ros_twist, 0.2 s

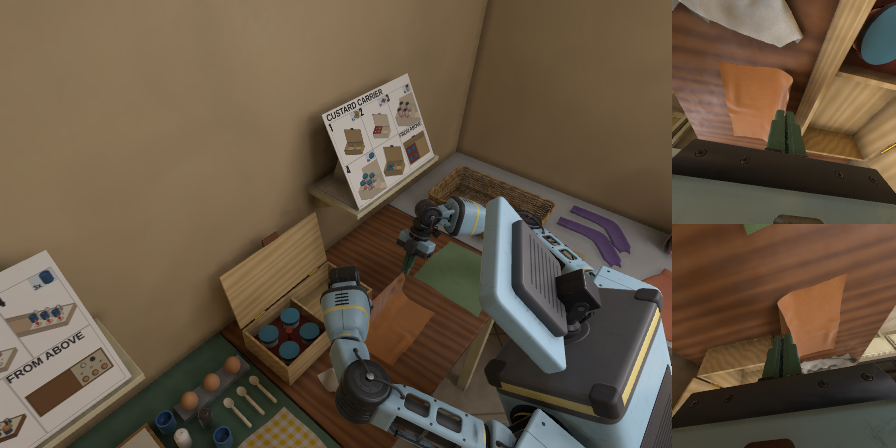R 603 -136 125, 0 40 -92, -100 0 0, 2. L 604 112 129, 0 -28 -96, 100 0 0, 2. Base. Camera 132 733 1141, 51 -57 -65, -74 -67 0

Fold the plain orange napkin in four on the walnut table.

right_twist: {linear: {x: 0.027, y: -0.005, z: -0.024}, angular: {x: 0.00, y: 0.00, z: 0.00}}
right_gripper: {position: 0.000}
left_twist: {linear: {x: 0.026, y: 0.001, z: -0.025}, angular: {x: 0.00, y: 0.00, z: 0.00}}
left_gripper: {position: 0.000}
cmd_vel: {linear: {x: 0.000, y: 0.000}, angular: {z: 0.00}}
